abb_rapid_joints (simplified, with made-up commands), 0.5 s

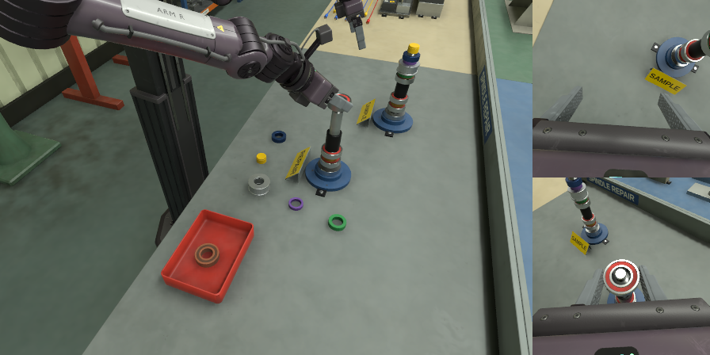R joints 63 55 -104 113 -6 -16 -113, 464 -43 1055, 47 63 -62, 80 -60 0, 50. L joints -17 -1 9 121 50 -83 -29, 377 364 1021, 30 17 -94, 50 -87 0, 110. Torso joints 946. Base. Camera 648 -691 1477, -35 61 -71, 88 48 -1
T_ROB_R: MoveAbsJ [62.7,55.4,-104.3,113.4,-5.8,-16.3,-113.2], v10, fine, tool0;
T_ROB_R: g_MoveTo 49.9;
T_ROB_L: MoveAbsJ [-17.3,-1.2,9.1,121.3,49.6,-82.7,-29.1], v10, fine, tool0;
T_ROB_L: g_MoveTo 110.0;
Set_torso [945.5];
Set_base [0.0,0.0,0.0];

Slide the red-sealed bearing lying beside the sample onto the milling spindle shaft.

T_ROB_R: MoveAbsJ [58.9,51.8,-105.7,107.0,-2.7,-15.1,-115.7], v100, fine, tool0;
T_ROB_R: g_MoveTo 39.9;
T_ROB_L: MoveAbsJ [-17.0,-0.5,8.7,121.1,49.8,-83.1,-28.6], v10, fine, tool0;
Set_torso [944.4];
